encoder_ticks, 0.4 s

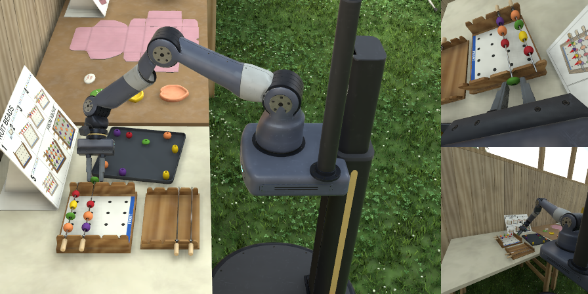R joints 12 77 54 48 69 -128, 630 32 54, 0 70 -71, 100 -1 0, 26. Torso joints 590. Base. Camera 316 1633 1376, -4 -80 -60, -100 3 2
2189,2924,2664,2589,2835,592,26,590,0,0,2048

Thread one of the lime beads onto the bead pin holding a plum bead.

2173,2897,2688,2578,2814,609,0,590,0,0,2048
